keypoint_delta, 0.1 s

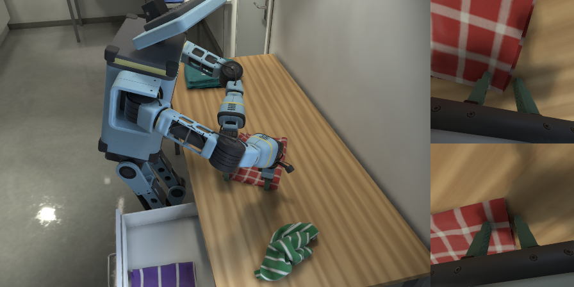R 228 1100 1056, 2 100 3, -31 3 -95, 42. L 60 1100 1112, 2 100 3, -32 4 -95, 42. Base. Camera 1893, 0 64 77, 100 0 0

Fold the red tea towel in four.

R500504500501499504498499496 L500504501501500504499500496 B500500500
